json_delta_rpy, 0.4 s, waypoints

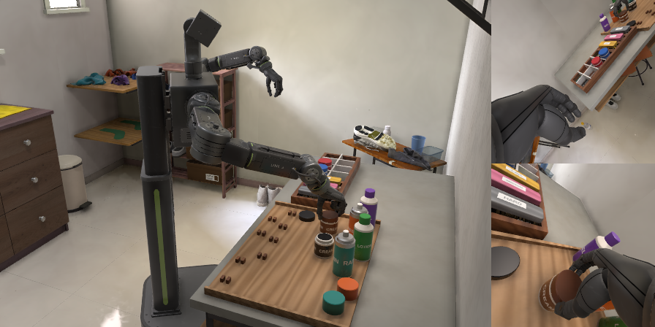R 435 -477 74, 0 0 -100, 97 26 0, 51, tips 13 7 105, 20 71 105, 6 71 105, -9 35 47, -18 35 43. L 429 331 273, 0 0 -100, -71 71 0, 15, tips 13 -25 105, 20 -53 105, 5 -54 105, -9 -34 55, -18 -33 50. Base. Camera -16 -1639 734, 15 92 -37, 99 -16 0

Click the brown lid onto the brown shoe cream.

{"right": {"position": {"x": -1.8, "y": -0.4, "z": 15.9}, "grip": 0.76, "thumb": {"thumb_x": -0.1, "thumb_y": -6.0, "thumb_z": 0.0}, "index": {"index_x": 0.0, "index_y": 6.9, "index_z": 0.0}, "middle": {"middle_x": 0.0, "middle_y": 5.9, "middle_z": 0.0}, "ring": {"ring_x": 0.3, "ring_y": -0.3, "ring_z": 0.1}, "little": {"little_x": 0.0, "little_y": 0.0, "little_z": 1.0}}, "left": {"position": {"x": -0.1, "y": -0.1, "z": 0.0}, "thumb": {"thumb_x": -0.6, "thumb_y": 0.5, "thumb_z": -0.7}, "index": {"index_x": 0.2, "index_y": -0.3, "index_z": 0.0}, "middle": {"middle_x": -0.1, "middle_y": 0.0, "middle_z": -0.1}, "ring": {"ring_x": 0.0, "ring_y": 0.0, "ring_z": -0.6}, "little": {"little_x": 0.2, "little_y": 0.0, "little_z": 0.1}}}
